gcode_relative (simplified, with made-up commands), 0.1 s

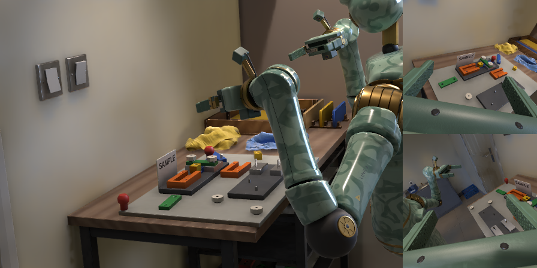R 366 -226 1184, 26 95 -15, 93 -29 -22, 110. L 423 294 1134, 76 -60 -27, -62 -78 0, 110. Base. Camera -116 1630 1394, 40 -89 -22, -92 -40 -7

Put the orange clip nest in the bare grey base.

T1 G91 G1 X5.0 Y5.3 Z0.3 A-0.4 B-0.2 C1.1 S110.0
